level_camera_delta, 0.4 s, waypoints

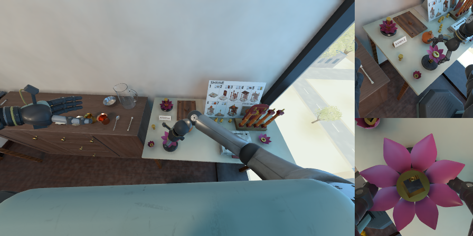R -44 728 330, -29 94 17, 49 -1 87, 87, tips 0 -55 145, 23 86 140, 0 49 147, -23 87 140. L -379 375 288, 68 52 52, 67 -15 -73, 126, tips 0 76 145, 23 -74 147, 0 -74 147, -23 -74 147. Base. Camera 838, 0 83 56, 100 0 0

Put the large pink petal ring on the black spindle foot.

R496506500499504499485t500504500i500500500m500494500r500500500 L501500500500500500500 B500500500
